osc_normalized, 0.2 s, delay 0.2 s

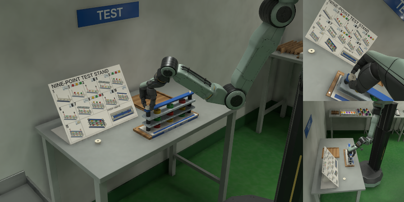R 585 194 155, 1 0 -100, 86 -51 1, 9, tips 14 36 148, 22 76 150, 8 52 78, -13 50 70. Base. Camera 25 1521 863, 34 -84 -43, -93 -38 0

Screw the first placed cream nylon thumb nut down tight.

[0.001, 0.000, -0.003, 0.004, -0.006, -0.219, 1.00, 0.007, 0.004, -0.005, 0.000, 0.000, 0.000, 0.000, 0.000, 0.000, 0.000, 0.000, 0.000, 0.000, 0.000, 0.000]
